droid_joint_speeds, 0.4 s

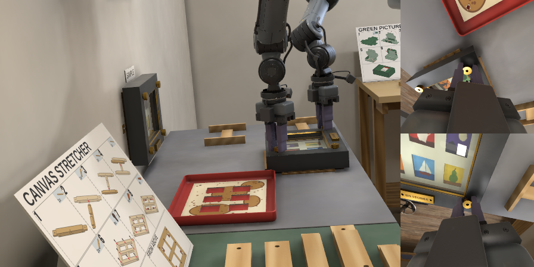R joints 60 59 -102 128 -67 -35 128, 254 -248 950, 0 0 -100, 42 -91 0, 21. L joints 90 -5 -130 87 -51 2 -125, 405 -26 950, 0 0 -100, 80 -60 0, 20. Torso joints 596. Base. Camera 431 1523 1349, 11 -97 -22, -99 -9 -10

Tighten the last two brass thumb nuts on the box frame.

[-0.06, 0.00, 0.07, 0.00, -0.04, -0.02, 0.83, 0.62, 0.06, -0.05, -0.10, 0.02, 0.10, 0.06, -0.77, 0.62, 0.000, 0.000, 0.000, 0.000]
